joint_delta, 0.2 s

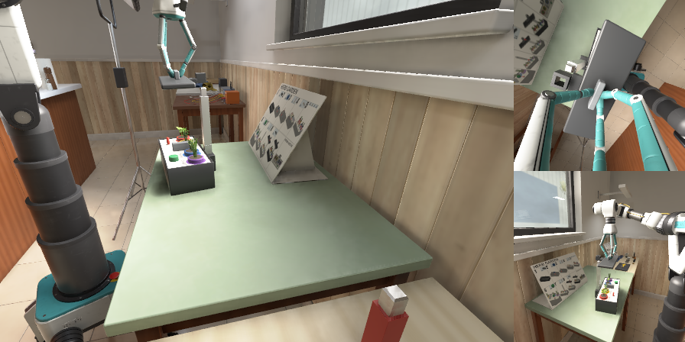R joints 117 48 -108 118 -72 84 88, 381 -130 315, -4 1 -100, -93 37 4, 5, tips 0 -17 197, 3 3 199, -3 4 199. Torso joints 430. Base. Camera 109 -931 362, 54 74 -41, 81 -59 1

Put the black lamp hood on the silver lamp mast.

R502502496496505502492561t500536484i455473466m544472467 B500500500
